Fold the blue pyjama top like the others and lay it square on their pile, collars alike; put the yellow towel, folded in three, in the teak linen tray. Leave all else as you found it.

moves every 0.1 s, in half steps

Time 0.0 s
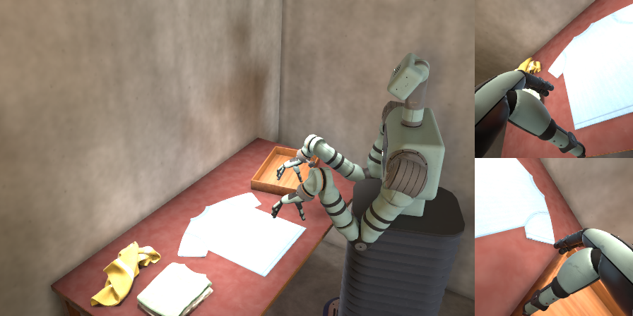C530 R560762644500600500404500527081t513490603i518589604m503589605e645756634 L547738547500600500596500473081t513510603i518411604m503410605e609754535

R502498500 L502498500
B501503498
L502496500 B503512491
B506523483
B508534475
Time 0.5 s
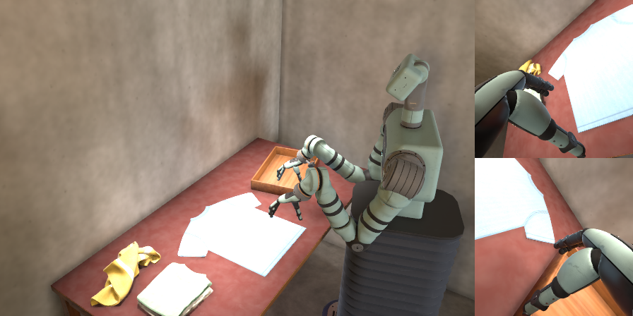C530 R560762644500600499404500530081t513490603i518589604m503589605e644756630 L544738547500600499596500471081t513510603i518411604m503410605e605754531

B511544469
B514552463
B515557458
B516560456
B517561455
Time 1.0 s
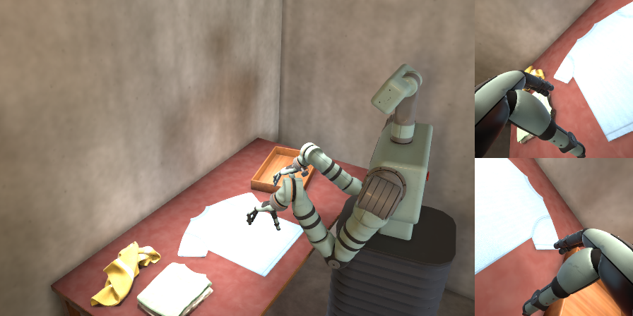C530 R554762629500600500410500545081t513490603i518589604m503589605e636756605 L522738536500600500590500456081t513510603i518411604m503410605e584754514

B517560456
B515557458
B513551463
B512544469
B509535475
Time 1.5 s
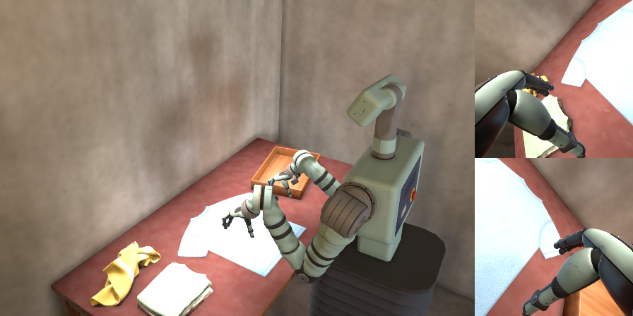C530 R546762617500600500418500557081t513490603i518589604m503589605e624756582 L501738530500600500582500443081t513510603i518411604m503410605e559754500

B506524482
B503512491
hold
hold
hold
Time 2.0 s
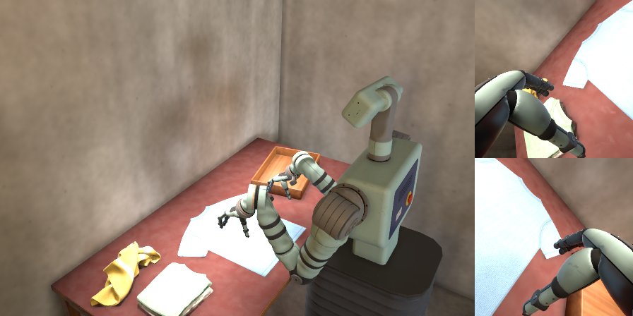C530 R546762617500600500419500559081t513490603i518589604m503589605e621756577 L499738531500600500581500441081t513510603i518411604m503410605e553754497

hold
hold
R498496496
hold
hold
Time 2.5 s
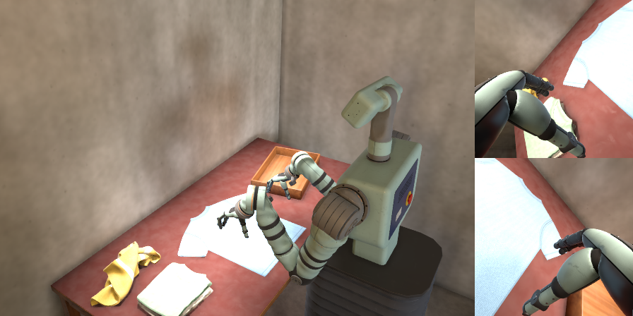C530 R545762616500600500419500559081t513490603i518589604m503589605e621756577 L498738530500600500581500441081t513510603i518411604m503410605e553754497

R502496502t500501500 L506496501m500501500
R497494506t500506501i500494501m500494500 L513498510500504500500t500494501i500506501m500506500e497502490
R492492513500498500500t500511501i500489501m500488500e495496527 L523500519500508500500t500489501i500511501m500512500e491504481
R490490517500496500500t500515501i500488501m500488500e497494539 L529500524500510500500t500489501i500512501m500512500e491504479
R488488520500496500500t500513500i500489500m500488500e495494539 L534500530500510500500t500488500i500511500m500512500e489504479
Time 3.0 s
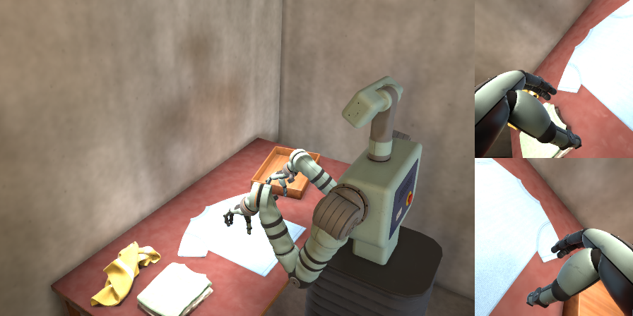C530 R543761620500600500418500557064t513502605i518578606m503578605e620756582 L504739535500600499577500437065t513500605i518422606m503422605e552754494

R487488524500496500500t500511500i500489500m500488500e496490547 L539500533502512500500t500488500i500511500m500512500e483502476
R487486526500496502500t500505500i500489500m500489500e499488555 L541500537502514500500t500488500i500511500m500511500e477500475
R485486526500496502500t500506500i500496500m500495500e501484556 L544500541500514500500t500492500i500504500m500503500e469496478
R484486528500496500500t500502500m500500499e500480559 L548502542502514498500t500499500m500501500e463492481
R482484531500494500500t500509499i500497499m500498499e496478559 L550502546502516498500t500498500i500503500m500501500e458490485
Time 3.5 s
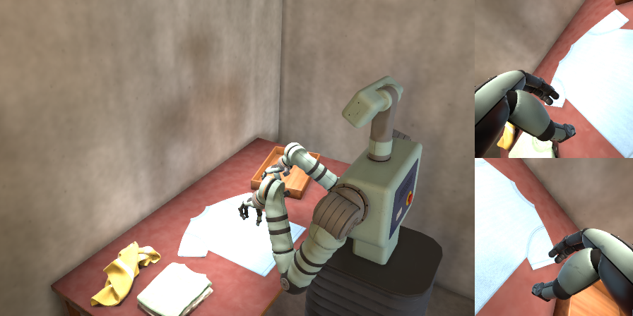C530 R538758627501600500416501554045t513511605i518568606m503568605e619752596 L515740547499600500569500427044t513489605i518432606m504431605e545754488

R482482533500494502500t500501500i500498500m500498500e490478548 L553500548502518500500t501488498i500510499m500506499e453486494
R480482533500494502500t500504500i500496500e484480534 L555500549502518498500t500499500i500502500m500502500e450480500
R480482533500494500500t500498500i500499500e482480531 L557500549502518498500t500493499i500504499m500503499e449476509
R480482535500496500500t500499500 L559500551502520498500t499505500i500496500m500499500e448472517
R478482535500494502500i500501500 L559502553500520498500e461474527
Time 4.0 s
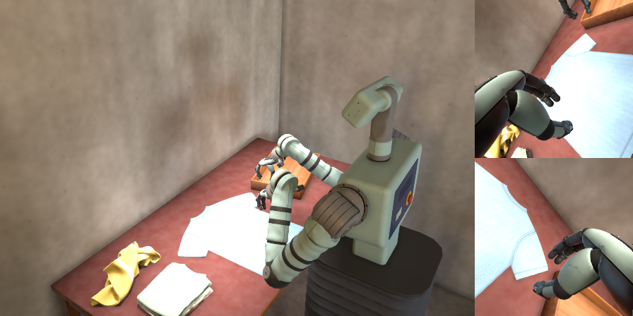C530 R533754636501600499413501550039t513514604i518565605m503566605e614746607 L529741560499600500557500418034t513483604i518438605m504435605e532748489

R478482535500494502500 L557500553502520500500e466470535
R481482537502494502500 L559500553502520500500e471470538
R480482535502494500500 L559500553502518498500e471468542
R480482533500494500500 L557498553502518498500e476466546
R480482533500494502500 L555500549502518498500e476462547
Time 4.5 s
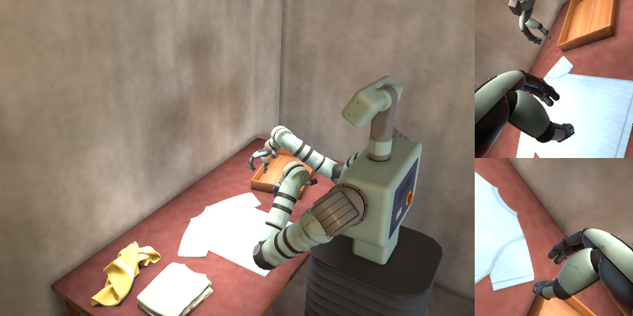C530 R526750647500600499410501544040t513513604i518566605m503566605e609739614 L546742576499600499540499408040t512487604i518435605m504434605e525740500

R480482531 L555500547502518498500e470456546
R482482529502496500500 L550498546502518500500e470448548
R484484528502494500500 L548498544502516500500e476448547
R483484526 L546498540502514498500e495464543
R485486522500496502500 L543498537502514498500
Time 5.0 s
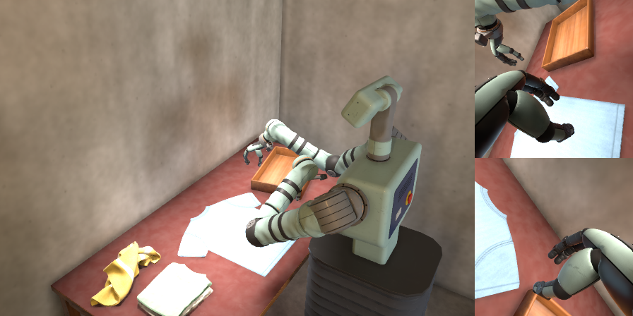C530 R520746656500600500408500540040t513513604i518566605m503566605e603731619 L558744589499600499526499403040t512487604i518435605m504434605e519728514

R486486520500496502500 L541498533502514498500
R488486520500496500500 L536498532502512498500
R488488518 L532498528502510500500
R490490513502498500500 L527498521502508500500
R495492505 L515496510502506500500
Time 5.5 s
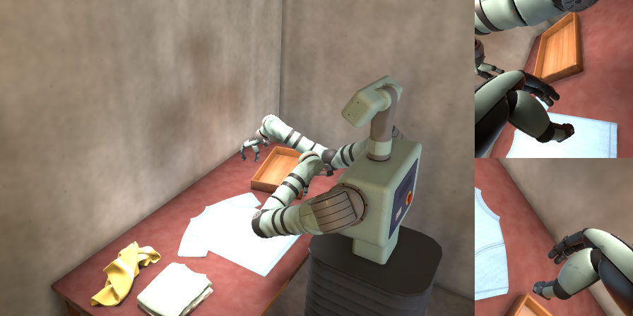C530 R517744661500600500407501537040t513513604i518566605m503566605e600726622 L567744597500600499517499401040t512487604i518435605m504434605e524726521

hold
R501494496500500502500
R501496496
hold
L502498498
hold
R499494496 L501496496
